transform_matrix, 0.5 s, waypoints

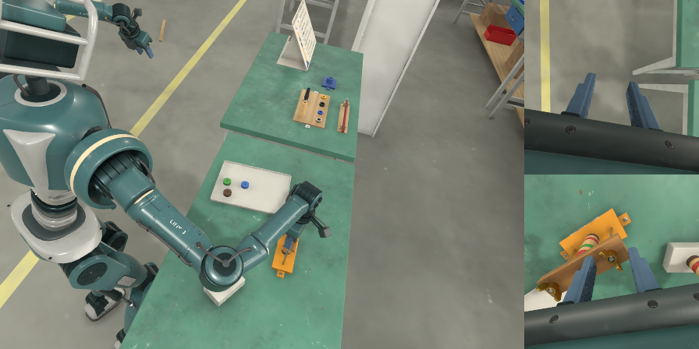R 393 -535 166, 0 0 -100, -98 -17 0, 42. L 558 396 308, 47 14 -87, 29 -96 0, 41. Base. Camera -183 -763 1045, 58 38 -72, 66 -74 14
right matrix: 0.175 -0.985 0.000 0.393 -0.985 -0.175 -0.002 -0.535 0.002 0.000 -1.000 0.166; gripper: 0.042
left matrix: 0.837 0.285 0.467 0.558 0.247 -0.958 0.143 0.396 0.489 -0.004 -0.873 0.308; gripper: 0.041
base: 0.000 0.000 0.000

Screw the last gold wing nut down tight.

right matrix: 0.173 -0.984 0.032 0.377 -0.973 -0.176 -0.148 -0.524 0.152 -0.005 -0.988 0.263
left matrix: 0.837 0.285 0.468 0.558 0.247 -0.959 0.141 0.397 0.488 -0.002 -0.873 0.308
